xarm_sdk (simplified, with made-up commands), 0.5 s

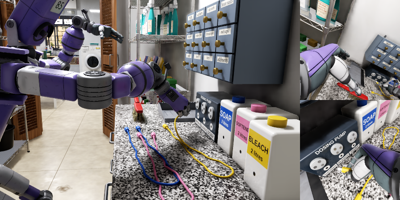R 697 -209 82, 51 46 -73, 38 -88 -29, 6, tips 15 30 124, 16 56 125, 7 45 62, -11 43 56. L 499 276 388, 27 -81 -51, -95 -30 -2, 96, tips 15 12 123, 21 -106 124, 4 -106 125, -13 -107 122. Base. Camera 246 -1057 338, 33 92 -21, 94 -33 2
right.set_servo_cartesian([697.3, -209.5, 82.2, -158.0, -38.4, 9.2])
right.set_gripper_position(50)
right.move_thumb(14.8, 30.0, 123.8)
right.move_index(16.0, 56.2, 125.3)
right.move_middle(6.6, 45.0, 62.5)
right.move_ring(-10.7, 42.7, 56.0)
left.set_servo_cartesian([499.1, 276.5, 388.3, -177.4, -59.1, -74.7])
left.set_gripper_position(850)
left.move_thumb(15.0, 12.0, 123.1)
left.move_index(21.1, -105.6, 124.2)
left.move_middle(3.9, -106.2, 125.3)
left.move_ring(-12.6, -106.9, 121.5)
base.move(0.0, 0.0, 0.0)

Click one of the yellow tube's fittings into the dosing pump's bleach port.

right.set_servo_cartesian([703.1, -222.6, 78.2, -152.7, -34.4, -14.7])
right.set_gripper_position(0)
right.move_thumb(18.6, 58.1, 113.0)
right.move_index(21.0, 30.5, 113.0)
right.move_middle(6.6, 44.9, 62.3)
right.move_ring(-10.2, 42.6, 56.2)
left.set_servo_cartesian([499.1, 276.5, 388.2, -177.5, -59.1, -74.7])
base.move(-0.1, -0.2, 0.0)
